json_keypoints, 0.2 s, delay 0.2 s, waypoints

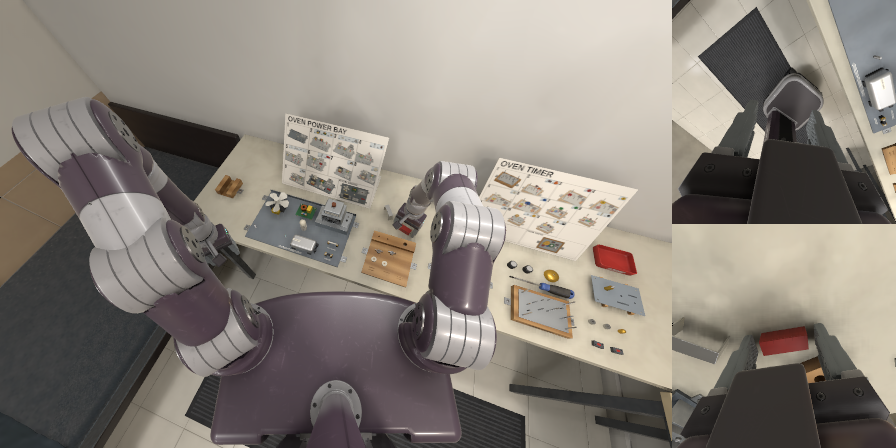R 498 -289 19, 1 0 -100, -62 -78 0, 72. L 312 330 208, 0 1 -100, 47 -88 -1, 62. Base. Camera 22 -12 908, 49 0 -87, -1 -100 -1
{"right": {"points": [497.5, -289.1, 138.6, 526.7, -253.4, 18.7, 469.5, -325.1, 18.4]}, "left": {"points": [311.6, 328.8, 327.5, 331.1, 293.3, 207.3, 292.4, 366.0, 207.7]}, "base": [0.0, 0.0, 0.000]}

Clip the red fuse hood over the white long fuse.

{"right": {"points": [497.3, -289.1, 138.7, 508.4, -275.9, 18.8, 487.3, -302.4, 18.7]}, "left": {"points": [310.8, 328.8, 327.6, 331.0, 293.0, 207.5, 292.2, 365.6, 207.6]}, "base": [0.2, -0.3, 0.000]}
